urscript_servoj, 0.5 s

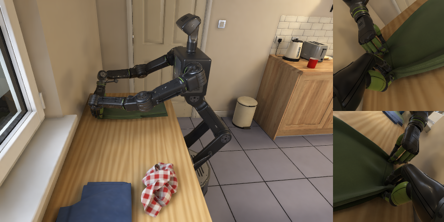R joints 58 14 -43 47 81 -74 -68, 602 -80 818, 2 9 -100, 15 98 9, 15, tips 15 32 124, 21 62 125, 4 62 124, -13 62 122, -28 62 110. L joints 69 16 -74 43 111 -62 -71, 603 52 818, 2 -12 -99, -12 99 -12, 0, tips 21 -46 120, 23 -61 126, 5 -56 124, -13 -52 122, -27 -53 110. Torso joints 396. Base. Camera 409 1270 1574, -17 -84 -51, -98 16 5
servoj([1.0204, 0.2481, -0.7497, 0.8224, 1.4121, -1.2858, -1.1789]) # right
rq_move(215) # right
set_thumb([0.015, 0.032, 0.124]) # right
set_index([0.021, 0.062, 0.125]) # right
set_middle([0.004, 0.062, 0.124]) # right
set_ring([-0.013, 0.062, 0.122]) # right
set_little([-0.028, 0.062, 0.110]) # right
servoj([1.2068, 0.2812, -1.2965, 0.7546, 1.9316, -1.0737, -1.2381]) # left
rq_move(255) # left
set_thumb([0.021, -0.046, 0.120]) # left
set_index([0.023, -0.061, 0.126]) # left
set_middle([0.005, -0.056, 0.124]) # left
set_ring([-0.013, -0.052, 0.122]) # left
set_little([-0.027, -0.053, 0.110]) # left
set_torso([0.396])
set_base([0.000, 0.000, 0.0000])

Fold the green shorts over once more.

servoj([1.0220, 0.2513, -0.7528, 0.8177, 1.4092, -1.2953, -1.1769]) # right
rq_move(170) # right
set_thumb([0.016, 0.027, 0.123]) # right
set_index([0.020, 0.069, 0.125]) # right
set_middle([0.004, 0.070, 0.125]) # right
set_ring([-0.013, 0.064, 0.122]) # right
set_little([-0.028, 0.066, 0.110]) # right
servoj([1.2027, 0.2788, -1.3014, 0.7513, 1.9272, -1.0729, -1.2389]) # left
set_thumb([0.020, -0.075, 0.103]) # left
set_index([0.019, -0.035, 0.115]) # left
set_middle([0.005, -0.046, 0.119]) # left
set_base([0.000, 0.000, 0.0001])
